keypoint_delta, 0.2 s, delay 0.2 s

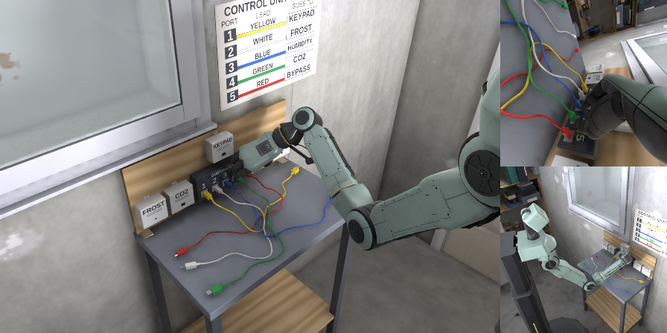R -32 741 1021, -43 77 47, -77 -4 -64, 10, tips 20 36 148, 21 77 150, 8 53 83, -13 48 77. Base. Camera 834, -1 58 82, 100 1 0

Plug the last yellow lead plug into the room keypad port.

R535469512551500519533500532t499499501i500501500m500500506r500500501
